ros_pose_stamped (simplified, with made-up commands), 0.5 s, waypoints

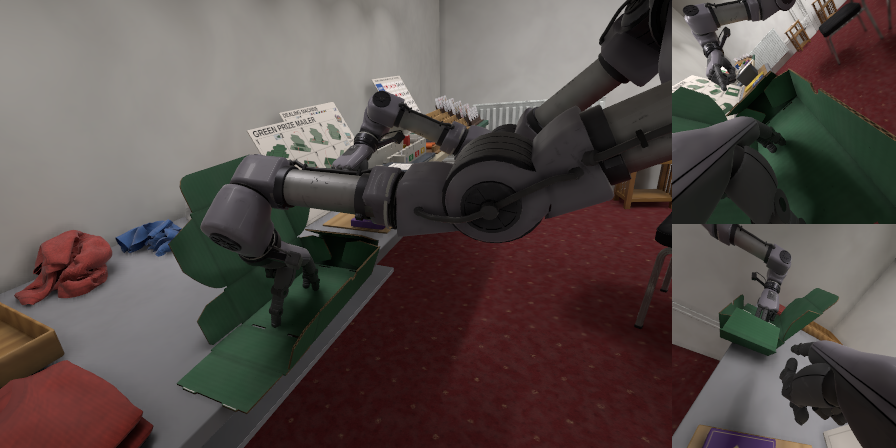R 589 -341 867, 3 20 -98, 55 81 19, 0, tips 31 82 89, 29 135 106, 5 26 86, -11 38 58, -27 36 54. L 636 2 795, 11 -4 -99, 21 98 -2, 96, tips 15 10 122, 26 -106 124, 5 -106 125, -11 -40 66, -27 -38 59. Base. Camera 394 534 1150, 25 -90 -36, -97 -23 -11
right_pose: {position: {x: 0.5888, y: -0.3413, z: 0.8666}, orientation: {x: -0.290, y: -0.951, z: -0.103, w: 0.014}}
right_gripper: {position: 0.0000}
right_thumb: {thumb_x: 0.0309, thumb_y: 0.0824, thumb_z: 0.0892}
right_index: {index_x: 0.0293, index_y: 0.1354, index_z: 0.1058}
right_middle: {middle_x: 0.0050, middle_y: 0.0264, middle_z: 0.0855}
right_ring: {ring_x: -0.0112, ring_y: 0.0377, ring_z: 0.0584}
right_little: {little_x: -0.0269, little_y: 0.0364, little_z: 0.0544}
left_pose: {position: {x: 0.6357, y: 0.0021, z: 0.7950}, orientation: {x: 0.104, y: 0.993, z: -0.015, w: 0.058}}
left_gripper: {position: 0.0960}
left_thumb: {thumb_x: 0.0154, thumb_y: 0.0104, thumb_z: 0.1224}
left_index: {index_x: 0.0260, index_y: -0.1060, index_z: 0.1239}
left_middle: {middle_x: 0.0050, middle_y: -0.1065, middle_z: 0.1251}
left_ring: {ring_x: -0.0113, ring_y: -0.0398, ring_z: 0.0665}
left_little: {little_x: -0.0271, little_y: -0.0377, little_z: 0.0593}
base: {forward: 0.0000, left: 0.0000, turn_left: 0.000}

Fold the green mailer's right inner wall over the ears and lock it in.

right_pose: {position: {x: 0.6370, y: -0.3101, z: 0.8138}, orientation: {x: -0.269, y: -0.957, z: -0.104, w: -0.018}}
right_thumb: {thumb_x: 0.0309, thumb_y: 0.0825, thumb_z: 0.0891}
right_index: {index_x: 0.0307, index_y: 0.1436, index_z: 0.0957}
right_middle: {middle_x: 0.0050, middle_y: 0.0304, middle_z: 0.0754}
right_ring: {ring_x: -0.0113, ring_y: 0.0381, ring_z: 0.0586}
right_little: {little_x: -0.0270, little_y: 0.0364, little_z: 0.0543}
left_pose: {position: {x: 0.6301, y: 0.0043, z: 0.7837}, orientation: {x: 0.105, y: 0.993, z: -0.012, w: 0.051}}
left_gripper: {position: 0.0871}
left_thumb: {thumb_x: 0.0163, thumb_y: 0.0073, thumb_z: 0.1237}
left_index: {index_x: 0.0261, index_y: -0.1060, index_z: 0.1239}
left_middle: {middle_x: 0.0050, middle_y: -0.1016, middle_z: 0.1272}
left_ring: {ring_x: -0.0113, ring_y: -0.0398, ring_z: 0.0664}
left_little: {little_x: -0.0269, little_y: -0.0374, little_z: 0.0600}
base: {forward: 0.0002, left: 0.0000, turn_left: 0.000}
